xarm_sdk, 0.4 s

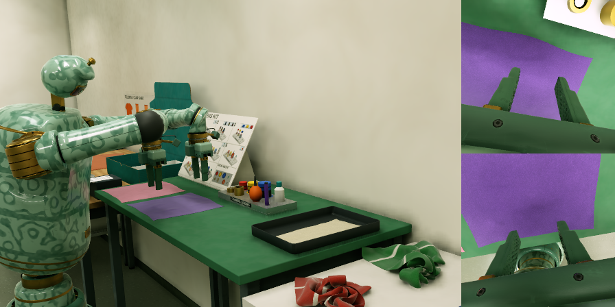R 364 117 941, 0 0 -100, 53 -85 0, 51. L 513 197 943, 1 0 -100, 53 -85 1, 48. Base. Camera 619 -1613 1336, 0 98 -17, 100 -1 -5
right.set_servo_cartesian([364.2, 117.1, 940.6, -180.0, -0.2, 31.9])
right.set_gripper_position(391)
left.set_servo_cartesian([512.7, 197.1, 942.7, 179.7, -0.5, 32.1])
left.set_gripper_position(369)
base.move(0.0, 0.0, 0.0)

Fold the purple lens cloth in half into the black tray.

right.set_servo_cartesian([342.7, 126.9, 915.9, -179.9, -0.2, 31.9])
left.set_servo_cartesian([496.6, 210.8, 916.1, 179.7, -0.4, 32.1])
